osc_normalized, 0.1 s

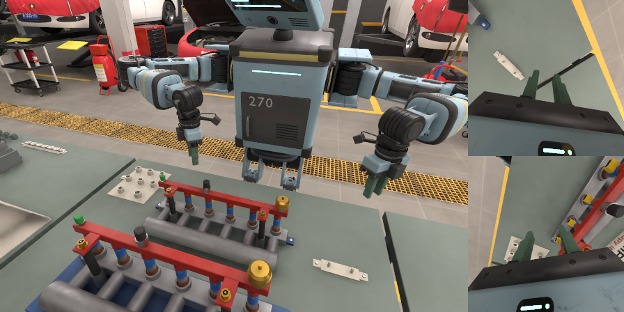R 359 -219 1032, 1 0 -100, 78 63 0, 50. L 361 344 1032, 0 -1 -100, -64 77 -1, 28. Base. Camera 985 138 1486, -80 -27 -54, -32 95 0

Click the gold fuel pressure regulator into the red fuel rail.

done
